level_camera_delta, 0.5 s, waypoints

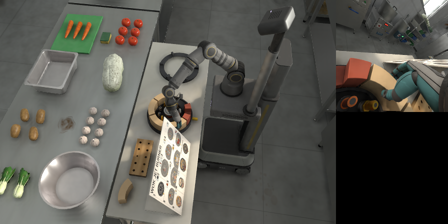R 33 1479 905, -1 100 0, 37 0 -93, 32, tips 12 16 104, 17 60 105, 3 61 105. Base. Camera 1560, -1 83 56, 100 1 0

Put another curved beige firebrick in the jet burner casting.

R501492500500501500509t500494500i500505500m500506500
